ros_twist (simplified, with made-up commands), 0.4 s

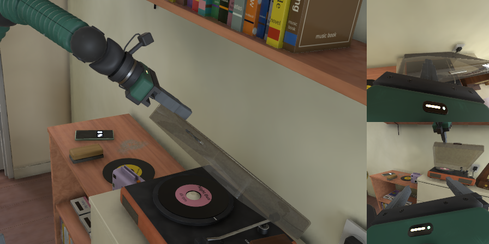R 324 -282 1019, 69 72 -7, 70 -64 33, 110. L 704 -51 1207, 80 14 -59, 17 -99 0, 0. Base. Camera 657 -939 1626, 5 89 -45, 100 -1 9

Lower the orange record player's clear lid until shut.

right_twist: {linear: {x: 0.000, y: 0.000, z: 0.000}, angular: {x: 0.00, y: 0.00, z: 0.00}}
right_gripper: {position: 0.110}
left_twist: {linear: {x: -0.120, y: -0.067, z: -0.147}, angular: {x: -0.08, y: 0.42, z: 0.01}}
left_gripper: {position: 0.000}
cmd_vel: {linear: {x: 0.000, y: 0.000}, angular: {z: 0.000}}
